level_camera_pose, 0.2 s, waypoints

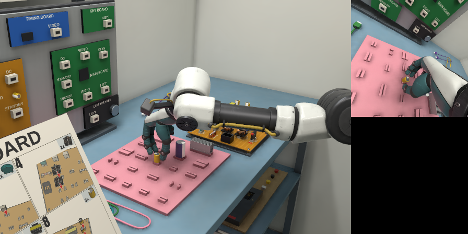R -30 446 808, 1 100 0, -61 1 80, 28, tips 15 25 124, 24 68 125, 6 68 125, -10 40 66, -21 39 59. Base. Camera 489, 1 40 92, 100 -3 0
R492611452501600500439501580028t500500500i500500500m500500500r500500500l500500500 B500500500

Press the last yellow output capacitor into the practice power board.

R492613452
